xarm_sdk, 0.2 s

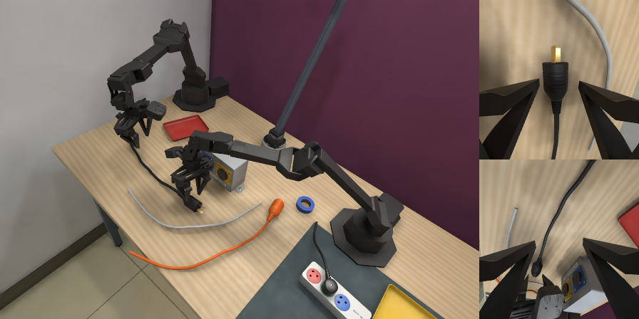R 466 -194 152, -12 15 -98, -83 -56 2, 60. L 427 26 55, 20 17 -97, 96 15 22, 50. Camera 729 463 778, -53 -46 -72, -74 67 12
right.set_servo_cartesian([466.0, -194.2, 151.7, 179.0, 10.9, -55.8])
right.set_gripper_position(777)
left.set_servo_cartesian([426.7, 26.5, 55.1, 167.1, -7.7, 100.4])
left.set_gripper_position(645)

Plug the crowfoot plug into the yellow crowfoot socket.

right.set_servo_cartesian([466.1, -194.0, 151.7, 179.1, 10.9, -55.8])
right.set_gripper_position(772)
left.set_servo_cartesian([428.2, 23.7, 40.4, 167.0, -7.4, 103.0])
